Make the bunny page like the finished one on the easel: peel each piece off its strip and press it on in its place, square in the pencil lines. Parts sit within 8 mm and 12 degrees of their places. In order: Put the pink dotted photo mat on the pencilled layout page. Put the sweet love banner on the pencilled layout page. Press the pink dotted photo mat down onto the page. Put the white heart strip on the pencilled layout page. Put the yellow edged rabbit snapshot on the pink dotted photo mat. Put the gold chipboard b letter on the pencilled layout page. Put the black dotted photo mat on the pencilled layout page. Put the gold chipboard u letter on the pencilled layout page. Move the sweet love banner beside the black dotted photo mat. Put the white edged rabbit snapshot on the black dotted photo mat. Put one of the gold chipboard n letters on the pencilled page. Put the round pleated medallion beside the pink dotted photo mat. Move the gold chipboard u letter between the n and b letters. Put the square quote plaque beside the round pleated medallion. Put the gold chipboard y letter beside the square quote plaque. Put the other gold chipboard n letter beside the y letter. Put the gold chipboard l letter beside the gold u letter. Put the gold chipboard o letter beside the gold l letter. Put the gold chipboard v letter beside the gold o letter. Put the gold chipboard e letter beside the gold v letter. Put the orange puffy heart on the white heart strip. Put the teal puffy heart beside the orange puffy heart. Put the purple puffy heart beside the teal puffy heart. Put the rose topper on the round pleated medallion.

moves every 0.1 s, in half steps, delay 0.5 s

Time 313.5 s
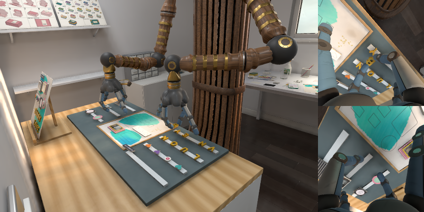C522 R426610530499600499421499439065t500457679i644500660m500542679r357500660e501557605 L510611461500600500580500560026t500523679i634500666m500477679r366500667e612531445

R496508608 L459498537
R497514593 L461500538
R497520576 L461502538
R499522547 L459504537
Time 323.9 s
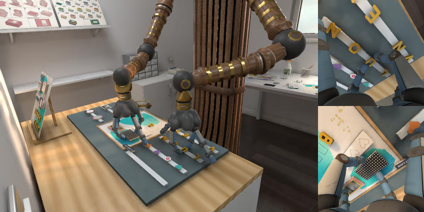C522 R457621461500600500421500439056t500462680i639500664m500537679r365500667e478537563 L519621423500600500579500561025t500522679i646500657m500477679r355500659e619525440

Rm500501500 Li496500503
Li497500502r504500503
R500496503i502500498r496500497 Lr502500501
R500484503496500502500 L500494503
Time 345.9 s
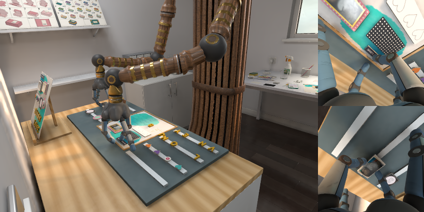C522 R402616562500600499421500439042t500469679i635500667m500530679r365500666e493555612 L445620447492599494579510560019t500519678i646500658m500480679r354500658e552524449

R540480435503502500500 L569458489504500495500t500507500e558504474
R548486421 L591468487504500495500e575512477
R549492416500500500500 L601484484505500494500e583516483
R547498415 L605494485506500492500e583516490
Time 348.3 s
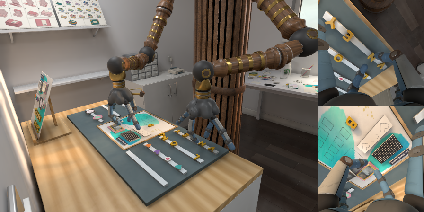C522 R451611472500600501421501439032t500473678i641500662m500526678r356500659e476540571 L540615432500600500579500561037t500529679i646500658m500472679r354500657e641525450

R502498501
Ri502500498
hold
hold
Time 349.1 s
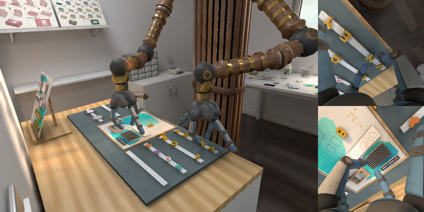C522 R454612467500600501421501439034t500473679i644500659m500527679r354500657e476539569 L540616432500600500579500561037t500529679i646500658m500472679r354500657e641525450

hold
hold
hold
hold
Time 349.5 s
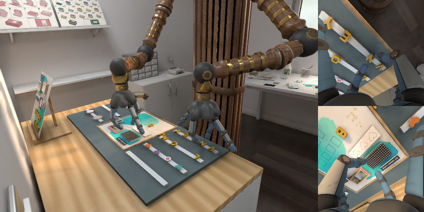C522 R454612467500600501421501439049t500465678i644500659m500534679r354500657e476539569 L540616432500600500579500561037t500529679i646500658m500472679r354500657e641525450

hold
hold
R499498504
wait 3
R490494513t500495500m500505500
R479490524
R460492542 L499498504
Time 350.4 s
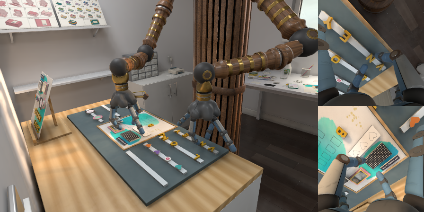C522 R454612468500600501421501439053t500464679i644500659m500537679r354500657e476539569 L540616432500600500579500561037t500529679i646500658m500472679r354500657e641525450

R442496559
R432498569499500502500
R431500571
R431500571
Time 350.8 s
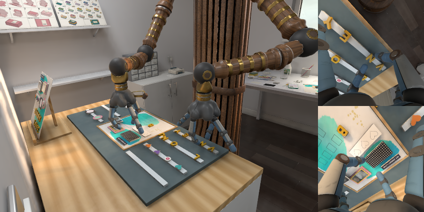C522 R450611471500600501421501439061t500459679i644500659m500540679r354500657e476540571 L540616432500600500579500561037t500529679i646500658m500472679r354500657e641525450

R432498569
R432498569e483502535
R431498570
R431500570
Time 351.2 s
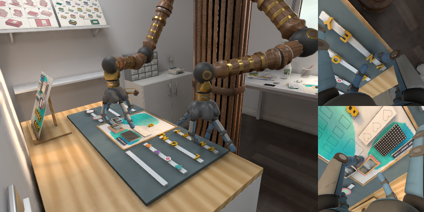C522 R437611483500600500421500439063t500459679i644500659m500541679r354500657e475544581 L540616433500600500579500561037t500529679i646500658m500472679r354500657e641525450

R431500570500500500500
R431502570
R433506567
R441512561
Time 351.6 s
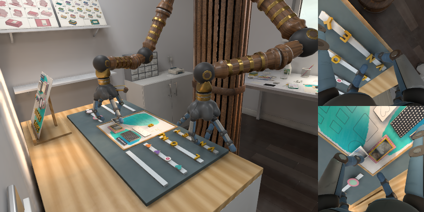C522 R420610499500600500421500439063t500459679i644500659m500541679r354500657e473545589 L540616432500600500579500561037t500529679i646500658m500472679r354500657e641525450

R451518551
R470520532
R488518516
hold
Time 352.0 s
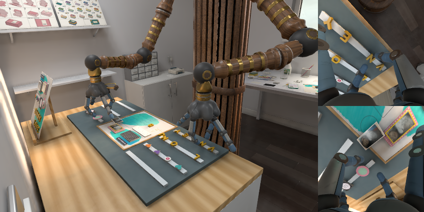C522 R407611512500600499421500439063t500459679i644500659m500541679r354500657e471545595 L540616432500600500579500561037t500529679i646500658m500472679r354500657e641525450

hold
R502498501
hold
hold
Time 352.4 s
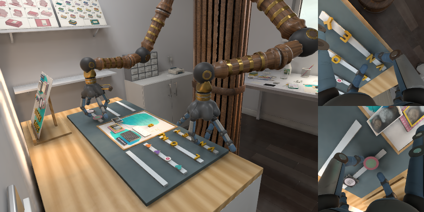C522 R400616519500600500421500439063t500459679i644500659m500541679r354500657e470545598 L540616432500600500579500561037t500529679i646500658m500472679r354500657e641525450

hold
hold
L499498504
hold
hold
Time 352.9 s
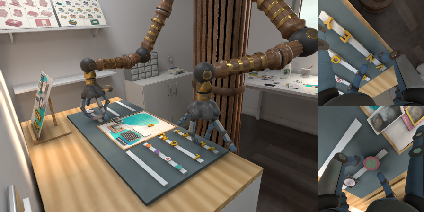C522 R400616519500600500421500439063t500459679i644500659m500541679r354500657e470545598 L540616432500600500579500561037t500529679i646500658m500472679r354500657e641525450

hold
R500486503
R500474503e486492502
R500470503
R500472503
R500482503
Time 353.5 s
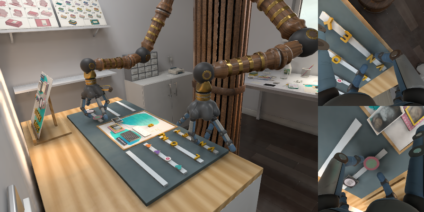C522 R400616519500600500421500439063t500459679i644500659m500541679r354500657e470545598 L540616433500600500579500561037t500529679i646500658m500472679r354500657e641525450

hold
L500498503
hold
Rt500499500
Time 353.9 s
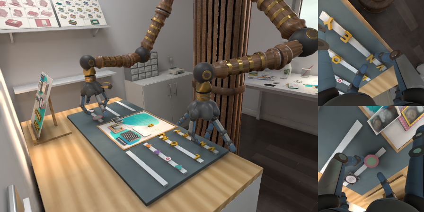C522 R400610519500600500421500439063t500459679i644500659m500541679r354500657e469544599 L540616433500600500579500561037t500529679i646500658m500472679r354500657e641525450

Rt500490503m500510503
Rt500471506m500532506
Rt500451503m500552503
Rt500446497m500552498
Rm500539494
Rt500481496
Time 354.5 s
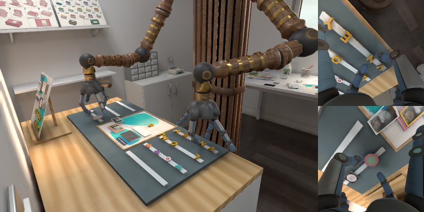C522 R400610519500600500421500439064t500458679i644500659m500542679r354500657e468544599 L540616433500600500579500561037t500529679i646500658m500472679r354500657e641525450

Rt500491497
Rt500495499
Rt500503500i502500498m500499500
R510498500500502500500t500518500m500493500
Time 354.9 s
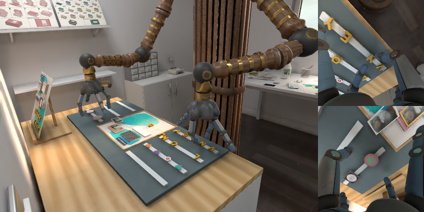C522 R400610519500600500421500439173t500402682i644500659m500596683r354500657e468544598 L540616433500600500579500561037t500529679i646500658m500472679r354500657e641525450

R522498494500506500500t500514500m500488500
R527500491500508500500t500509499m500489499
R529500492501508498500t500504499m500490499
R529498492500508500500t500504500m500489500
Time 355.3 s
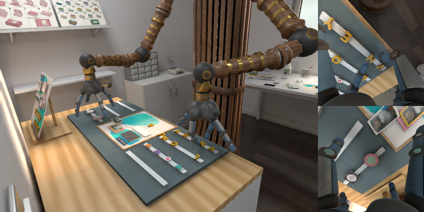C522 R400610519500600500421500439195t500389679i644500659m500609679r354500657e468544599 L540616433500600500579500561037t500529679i646500658m500472679r354500657e641525450

R527498491500508500500t500505500m500488500
R528500493500508500500t500506500m500487500
R528500493498506499500t500508500m500488500
R529500492498504499500t500508500m500488500
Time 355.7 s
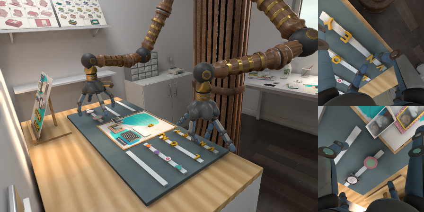C522 R405610517500600500418500443169t500406679i643500660m500595679r354500657e471546598 L540616433500600500579500561037t500529679i646500658m500472679r354500657e641525450

R527498491t500508500m500488500
R527498491t500507500m500488500
R529500492t500508500m500488500
R529500492t500508500m500488500
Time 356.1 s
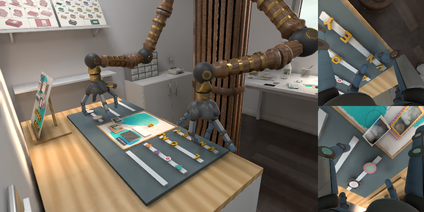C522 R411610515500600500415500448146t500413679i643500660m500580679r354500657e475548597 L540616433500600500579500561037t500529679i646500658m500472679r354500657e641525450

R526500492t500508500m500488500
R526500492t500511500m500488500
R529502492t500512500m500488500
R529504492t500512500m500488496
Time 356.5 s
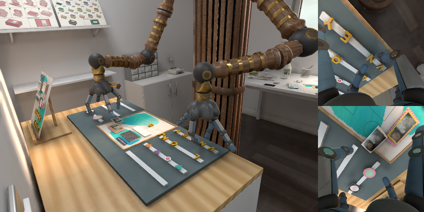C522 R416609513500600500414500449125t500422679i643500660m500567679r354500657e478549597 L540616433500600500579500561037t500529679i646500658m500472679r354500657e641525450

R526504492t500512500m500488491
R526504492t500512500m500489489
R526508492t500512498m500495493
R525512494t500512493m500495493
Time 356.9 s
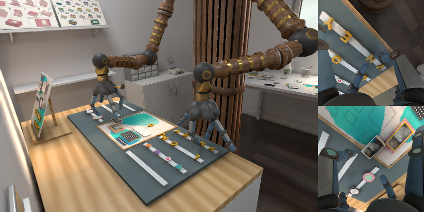C522 R422610510500600500414500449099t500434679i643500660m500553679r354500657e481550596 L540616433500600500579500561037t500529679i646500658m500472679r354500657e641525450

R522516494t500511490m500496495
R515518497t500509489m500497496
R508518499500500500500t500504494
R504512501t500503495
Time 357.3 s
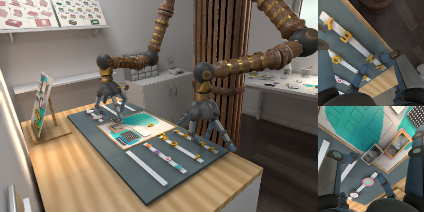C522 R428611508500600500414500449068t500450679i643500660m500538669r354500657e484551596 L540616433500600500579500561037t500529679i646500658m500472679r354500657e641525450

Rt500502497
Rt500502501i502500498m500498499r501500501
Rt500498504i503500497m500501500r501500500
Rt500500498m500501500
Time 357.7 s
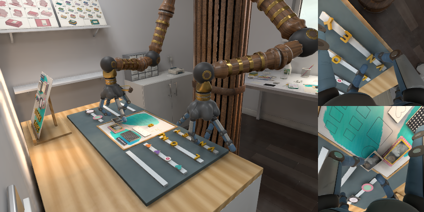C522 R432615507500600500414500449050t500464667i643500660m500534663r354500657e486552596 L540616433500600500579500561037t500529679i646500658m500472679r354500657e641525450

Rt500501498i505500496r499500499
hold
Rt500501499i503500497
R500500503t500500499
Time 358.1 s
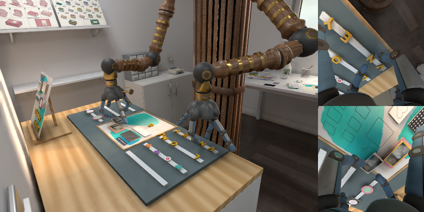C522 R432616506500600500414500449047t500466665i643500661m500533663r354500658e486552596 L540616433500600500579500561037t500529679i646500658m500472679r354500657e641525450

R499516504 L500508503
R499534504 L502518501
R499536504 L502520501
R500528503 L502516501
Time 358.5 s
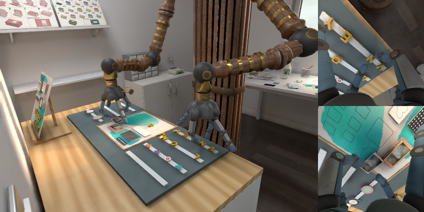C522 R432616506500600500414500449048t500466664i646500657m500534663r353500657e486552596 L540616433500600500579500561037t500529679i646500658m500472679r354500657e641525450

R500518503 L502510504
R500510503
R500504503
hold
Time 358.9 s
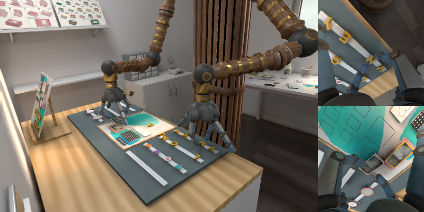C522 R432621507501600500414501449048t500466663i646500657m500534663r353500657e486552596 L540619433500600500579500561037t500529679i646500658m500472679r354500657e640526451

hold
Rt500504500m500495500 Lt500495500m500506500
Lt500489500m500511500
Rm500495500 Lt500487500m500513500
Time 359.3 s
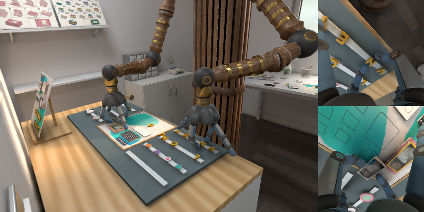C522 R432625507500600500414500449048t500466663i646500657m500534663r354500657e487552595 L540621433500600500579500561037t500529679i646500658m500472679r354500657e640526451

Rt500497500m500499500 Lt500498499m500504498r501500501
Rt500499499i497500503m500498498r503500503 Lt500499498i496500504m500505496r504500504
Ri493500506r506500505 Li493500506r506500505
Rt500501499m500497499r506500505 L500496503t500495499m500505499
R500496503 L499492502r504500503
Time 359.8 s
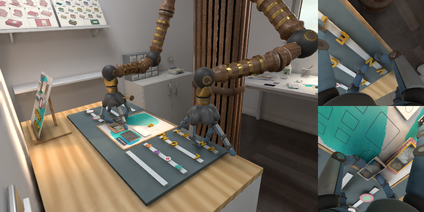C522 R432625506500600500414500449042t500469664i646500657m500531663r354500657e487552595 L540621433500600500579500561021t500520680i646500658m500479680r354500657e640526451

R500492503i495500503r505500504 L499486502i496500503r505500504
R500488503i495500504r506500504 L500482503i496500503m501505498r505500504
R500484503i496500503 L500480503
R500480503t500501500r503500502 L500482503
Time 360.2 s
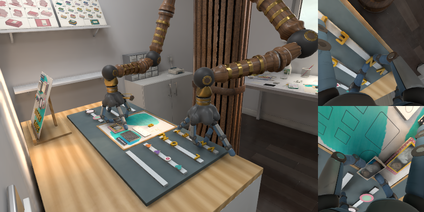C522 R432625507500600500414500449042t500468663i641500662m500529662r359500662e487552596 L540621433500600500579500561020t500521679i640500663m500481678r359500662e640526451

R500478503t500502501i510500492m500497501r489500491e487496500 L502486501
R500478503t500503501i511500491
R500478503t500505501
R500480503t500505500
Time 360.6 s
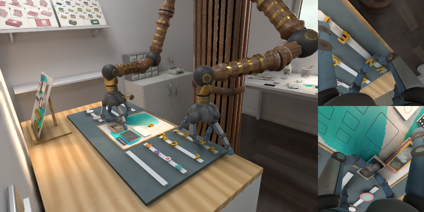C522 R432623507500600500414500449039t500468662i636500665m500527662r364500666e487552596 L540618433500600500579500561019t500519679i636500665m500480680r364500666e640525450

R500484503t500502499i499500501m500497499r501500501
Rt500502499i501500500m499500500r499500500
Rt500501500m500501500
hold
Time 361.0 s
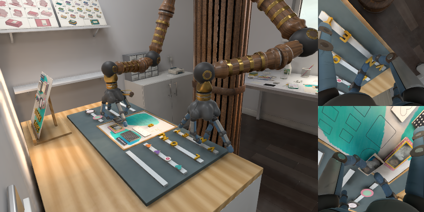C522 R432618507500600500414500449033t500471663i645500659m500525663r355500658e486552596 L540616432500600500579500561019t500519679i636500666m500480680r365500667e641525450

R500498503
hold
hold
hold
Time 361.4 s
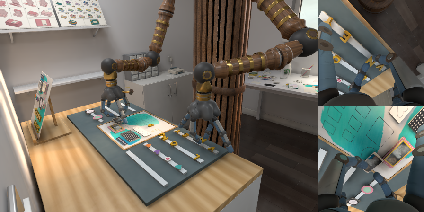C522 R432616507500600500414500449029t500475662i646500658m500523662r354500658e485552596 L540616432500600500579500561019t500519679i636500666m500480680r365500667e641525450

hold
Rt500496500m500504500
Rt500491500m500509500
R502498504
hold
Lt500497498i498500501m500505497
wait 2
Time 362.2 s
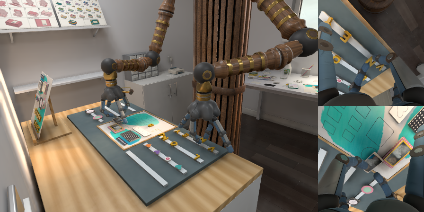C522 R432616507500600500414500449034t500473663i645500658m500527663r354500657e485552596 L540616432500600500579500561019t500519679i636500666m500480680r365500667e641525450

hold
hold
R503522502
R503542502
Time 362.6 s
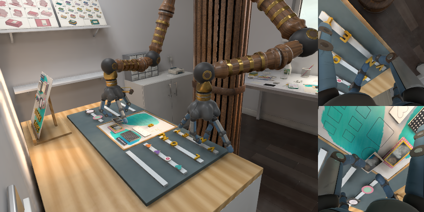C522 R432616507500600500414500449047t500466663i645500658m500534663r354500657e486552596 L540616432500600500579500561019t500519679i634500667m500480680r365500667e641525450

R502538504
R499522504
R500516503
R500516503
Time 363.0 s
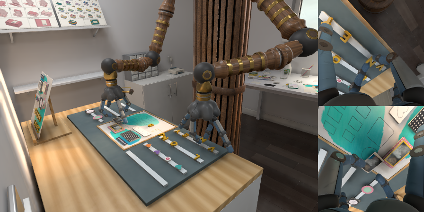C522 R433620507501600500414501449048t500466663i645500658m500534663r354500657e486552596 L540616432500600500579500561019t500520679i633500667m500481679r365500667e641525450

R500510503
hold
Rt500503500m500497500
Rt500505500m500495500
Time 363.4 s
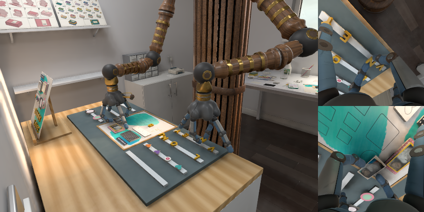C522 R433625507500600500414501449048t500466663i645500658m500534663r354500657e486552596 L540616432500600500579500561019t500520679i633500667m500481679r365500667e641525450

hold
Rt500498500m500499500
Rt500500499i499500501m500497498r502500502
Rt500501498i494500505m500496497r507500506
Ri491500507m500496498r508500507
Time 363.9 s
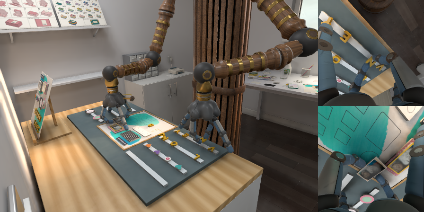C522 R432626507500600500414500449045t500468663i645500658m500532662r354500657e487552596 L540616432500600500579500561019t500520679i633500667m500481679r365500667e641525450

R500496503i491500507r508500507
R500492503i492500506r508500506
R500488503i492500506
R500484503i492500505r505500503
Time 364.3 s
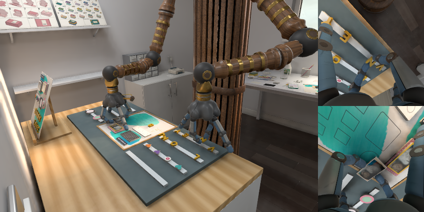C522 R432626507500600500414500449043t500468662i644500660m500531662r356500659e487552596 L540616432500600500579500561019t500520679i633500667m500481679r365500667e641525450

R500480503i494500504r505500503
R500478503i495500503r505500503
R500476503i495500503r506500504
R500476503
